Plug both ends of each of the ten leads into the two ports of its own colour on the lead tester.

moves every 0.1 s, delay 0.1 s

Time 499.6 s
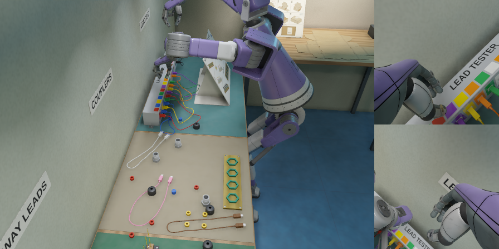C537 R480640638499600500401499488023t515528624i524566625m506566626r490540566e542615700 L466705623497600501594503467023t515472625i524435625m506434625r490460566e490628541

B492543514
B492543514
B492542514
B492541514
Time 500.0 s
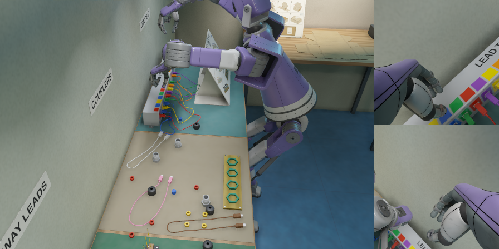C537 R476640616499600500401499484023t515528624i524566625m506566626r490540566e536615680 L463705599497600501596503471023t515472625i524435625m506434625r490460566e491628519

B492541514
B492540514
B493538513
B493537513
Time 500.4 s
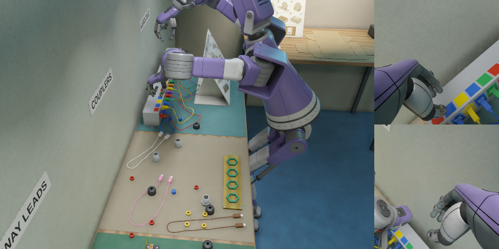C537 R474640594499600500402499480023t515528624i524566625m506566626r490540566e531615661 L462705577497600501597503475023t515472625i524435625m506434625r490460566e492628498

B493536512
B493535512
B494533511
B494532511
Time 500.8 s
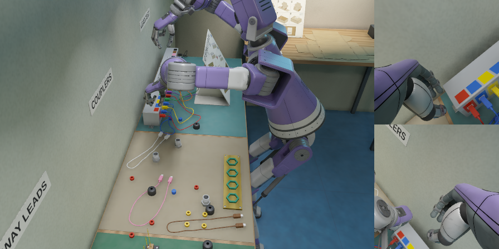C537 R473640575499600500403499477023t515528624i524566625m506566626r490540566e528615645 L461705558497600501598503478023t515472625i524435625m506434625r490460566e495628480

B495530510
B495528510
B495526509
B495524508
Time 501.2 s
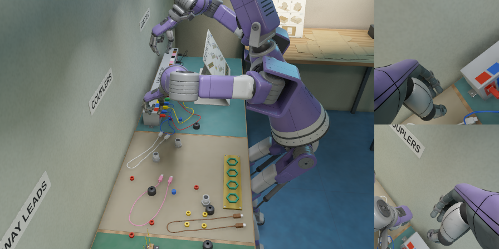C537 R473640559499600500404499474023t515528624i524566625m506566626r490540566e525615631 L461705542497600501598503481023t515472625i524435625m506434625r490460566e497628466

B496522507
B497520507
B497517506
B497515505
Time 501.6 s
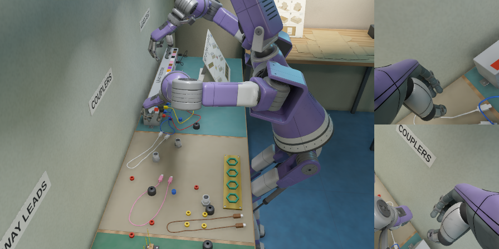C537 R473640548499600500404499472023t515528624i524566625m506566626r490540566e524615621 L462705530497600500599503483023t515472625i524435625m506434625r490460566e499628455

B498513504
B498511504
B499508503
B499505502
